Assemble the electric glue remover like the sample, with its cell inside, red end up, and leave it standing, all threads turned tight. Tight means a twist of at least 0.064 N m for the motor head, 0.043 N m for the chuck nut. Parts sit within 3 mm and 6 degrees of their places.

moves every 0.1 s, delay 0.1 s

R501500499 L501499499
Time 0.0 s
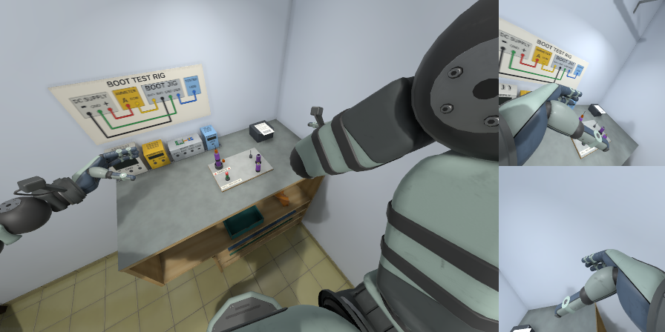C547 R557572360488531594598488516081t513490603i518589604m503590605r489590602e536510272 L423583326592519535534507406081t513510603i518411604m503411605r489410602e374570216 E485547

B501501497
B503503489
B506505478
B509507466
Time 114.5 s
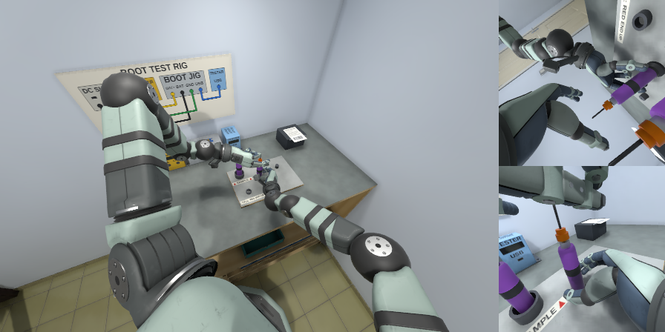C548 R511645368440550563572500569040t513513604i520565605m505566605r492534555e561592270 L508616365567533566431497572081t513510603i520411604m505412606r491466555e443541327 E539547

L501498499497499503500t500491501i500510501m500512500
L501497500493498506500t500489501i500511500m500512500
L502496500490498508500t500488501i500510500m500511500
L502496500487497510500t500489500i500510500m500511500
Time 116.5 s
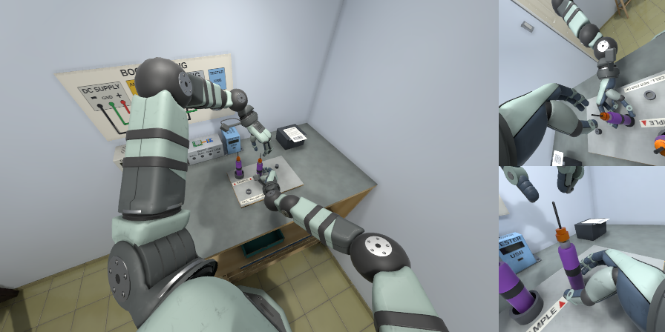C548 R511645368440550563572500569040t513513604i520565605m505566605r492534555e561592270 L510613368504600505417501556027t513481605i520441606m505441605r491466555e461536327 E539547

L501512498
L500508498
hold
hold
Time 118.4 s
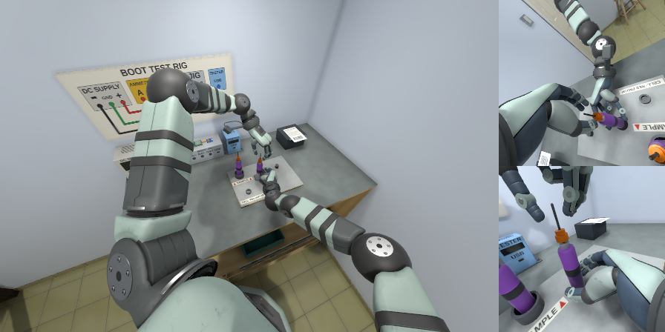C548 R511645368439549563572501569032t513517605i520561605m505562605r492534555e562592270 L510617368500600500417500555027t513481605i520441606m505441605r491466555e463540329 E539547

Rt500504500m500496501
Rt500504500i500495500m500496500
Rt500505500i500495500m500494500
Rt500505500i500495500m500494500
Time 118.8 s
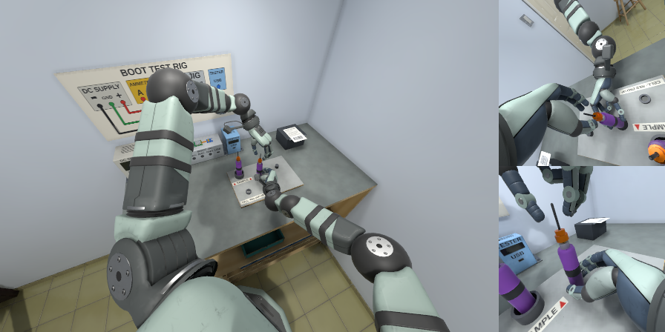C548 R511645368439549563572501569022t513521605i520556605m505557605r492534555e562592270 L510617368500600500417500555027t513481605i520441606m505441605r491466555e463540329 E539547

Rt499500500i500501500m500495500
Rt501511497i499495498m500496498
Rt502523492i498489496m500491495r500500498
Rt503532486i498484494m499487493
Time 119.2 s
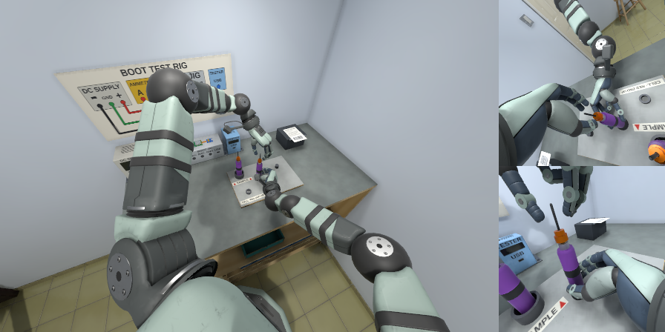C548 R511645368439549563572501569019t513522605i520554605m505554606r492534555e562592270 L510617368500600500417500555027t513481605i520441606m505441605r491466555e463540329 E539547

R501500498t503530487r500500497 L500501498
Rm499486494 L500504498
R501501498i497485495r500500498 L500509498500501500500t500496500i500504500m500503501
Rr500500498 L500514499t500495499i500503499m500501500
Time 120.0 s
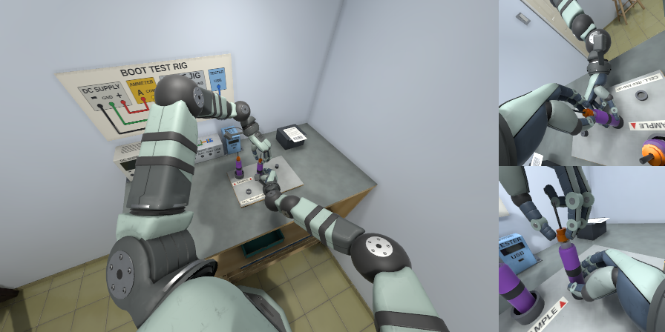C548 R511645368439549563572501569016t513525604i520553605m504554605r492534550e562593270 L510624368500600499416500554018t513475604i520445605m505444605r491466555e464543331 E539547

R501501498 L500499498500452500500t499500500i500501500m500501500
L499498498500447500500t500501500m500501500
Rr500501499 L499499499500445500500
R500501499500499500500 L500499500501445500500
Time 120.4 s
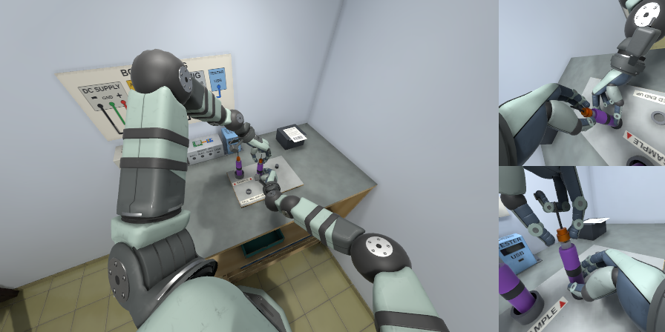C548 R511645368439549563572501569016t513525604i520553605m504554605r492535548e562593270 L510625368499600498401499488017t512475604i520446605m505445605r491466556e463532323 E539547

L501499500501446500500
R501501498500500500500 L501499499500446500500
L501499499500445500500
L501499500500446500500
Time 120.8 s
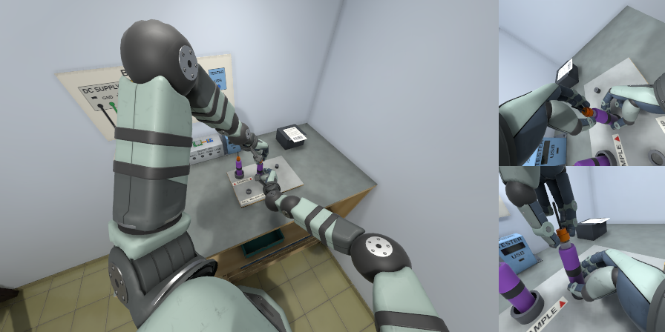C548 R511645369439549563572500569016t513525604i520553605m504554605r492536548e562593271 L510625368500600498440498420017t513475604i520446605m505446605r491466556e470522313 E539547

L501499500500446500500t500497500i500503500m500503500
L500499499500446500500t500496500i500504500m500505500
L500499499501469500500t500498500i500502500m500502500
L500499500501513500500t501496499m500501499r500500499
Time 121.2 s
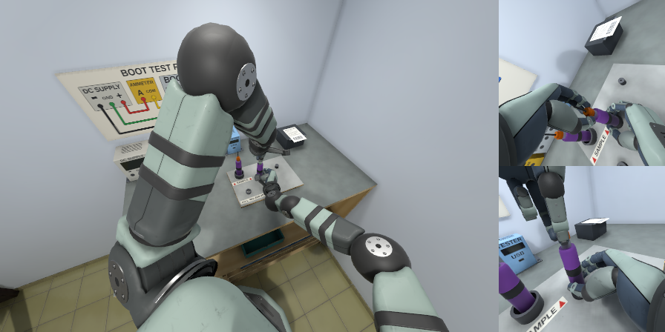C548 R510645369439549563572500569016t513525604i520553605m504554605r492536548e561593271 L510625368500600499511499401013t512474604i520448605m505449605r491466556e490522304 E539547

Rt501528488r500501499 L498500500500544500500t501491497i499503498m500502498r500500497
L497499499500554500500t501488496i499505498m500504498
L499499499500556499500t501490497i499506498
L501499500500557499500i499507498m500504499r500500498
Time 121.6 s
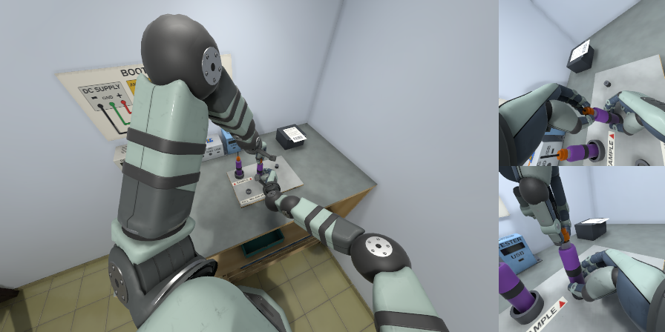C548 R511645369439549563572500569016t513525604i520553605m504554605r492536547e562593271 L510625368499600499454498411009t513471603i520447605m505450604r492466553e479520308 E539547

L502498500501557499500r500500498
L501498499501558500500t500495499i500506499m500501500r500500498
L500499498500557500500r500500498
R500501499 L500499498500557500500t500494498r500500498
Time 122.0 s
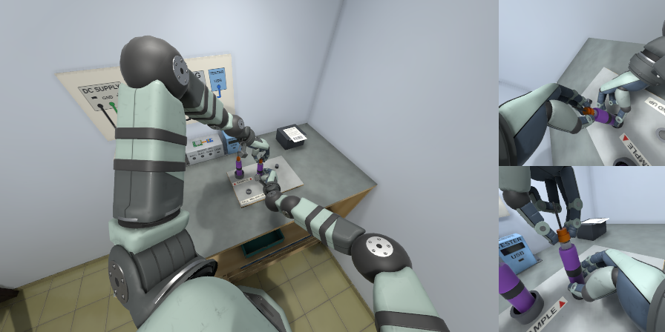C548 R511645368439549563572500569016t513525604i520553605m504554605r492537547e562593270 L510625368499600499403499475009t513471604i520448605m505451604r492466551e464527319 E539547

L500499498500557499500t500496499i499503499r500500499
L500499498500556500500t501500500i499500500m500501500r500500501
L499499498500536500500i499499500m500500499
L499499498500492500500t501501500i500499500m500499500
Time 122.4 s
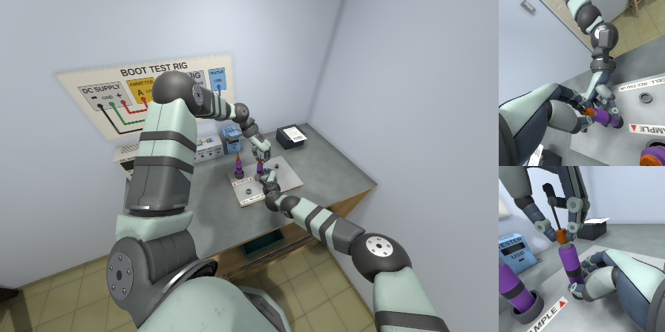C548 R511645368439549563572500569016t512525604i520553605m504554605r492537547e562593270 L510625368499600500415500553011t512472604i520448606m505450605r492466550e465541330 E539547

L499499497499458500500i500499500
R500500498 L499498497500444500500t500501500i500498500m500499500
L499499498500441501500e495467474
L499499499500442501500i500500499
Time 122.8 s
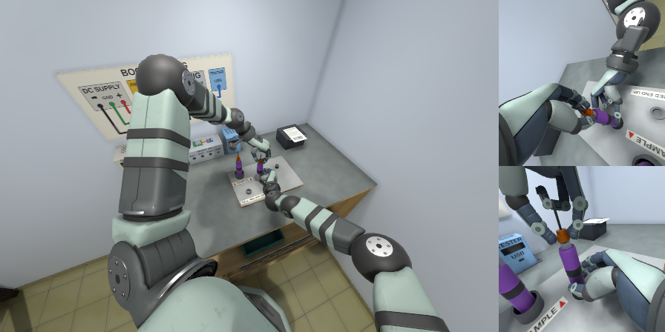C548 R511645368439549563572500569016t512525604i520553605m504554605r492537547e562593270 L510625368500600499400500499014t513474604i520446606m505449605r492466551e463534325 E539547

L500499499500442500500i500501500
L500499499500443500500
L500499499500445501500
R500502499 L500499500501445501500
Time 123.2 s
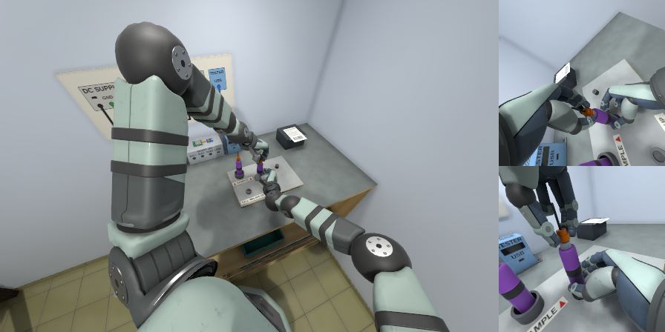C548 R511645369439549563572500569016t512525604i520553605m504554605r492537547e562593270 L510625368500600498434498425014t513474604i520446606m505448604r492466551e468523314 E539547

L501499500501446500500m500499500r500500501
R500501498 L501499499500448500500
L501499500500456500500r500500501
L500499500501475500500t501500500r500500501
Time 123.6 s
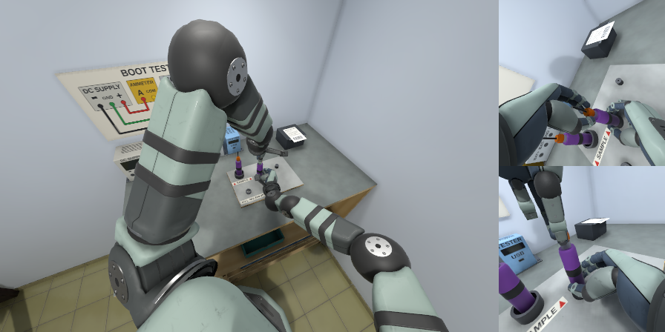C548 R511645369439549563572500569016t512525604i520553605m504554605r492537547e561593271 L510625369500600499505499400015t512474604i520446606m505448604r492466552e487521305 E539547

Lm500499500
hold
Ri497484494m501486494
hold
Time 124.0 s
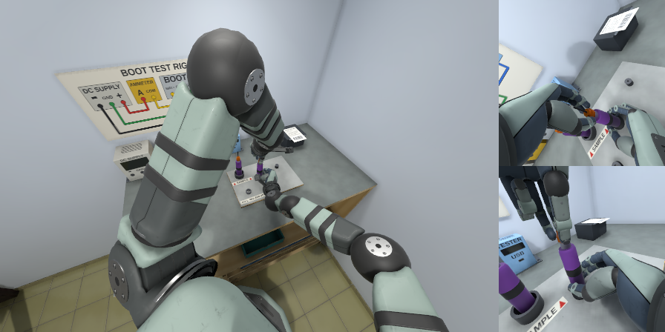C548 R511645369439549563572500569016t512525604i520553605m504554605r492537547e561593271 L509624369500600500519500402016t513475604i520446606m505447604r492466553e493523303 E539547

Lt500499499
hold
hold
Lt501498499
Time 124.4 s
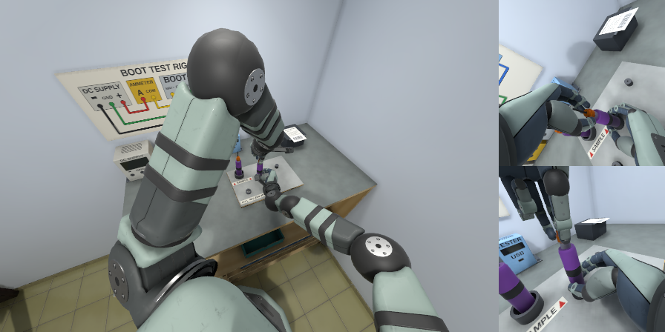C548 R511645369439549563572500569016t512525604i519553605m506554605r492537547e561593271 L510625369500600500518500402016t512476604i520446606m505447604r492466553e493523303 E539547

hold
hold
L500500499t501498500
hold
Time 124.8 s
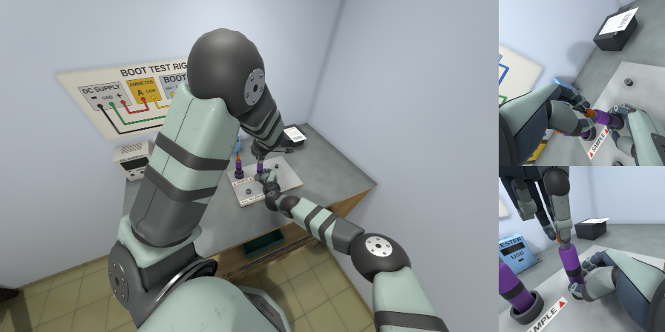C548 R511645369439549563572500569016t512525604i519553605m506554605r492537547e561593271 L510625369500600500518500402016t513475603i520446606m505447604r492466553e493523303 E539547

hold
L502499499500497500500t500501501i500502500m500499501r500500503
R500502499 L503500498t500502501i500504500m500503501
L503500498499518500500
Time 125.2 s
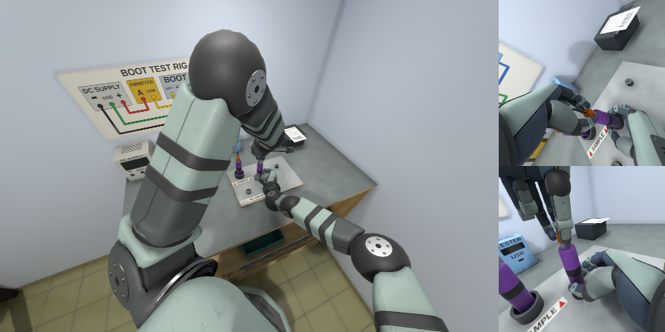C548 R511645369439549563572500569016t512525604i519553605m506554605r492537547e561593271 L510625369500600500521500402017t513476604i520447606m506446605r492466554e493523303 E539547

R500501498 L501500499499542500500t500495499i500503499m500501499
L498499499500554500500t501490497i500504498m500502498r500500498
L498499499501557500500t501485496i499506498m499505498
L500499499501558500500i499506498
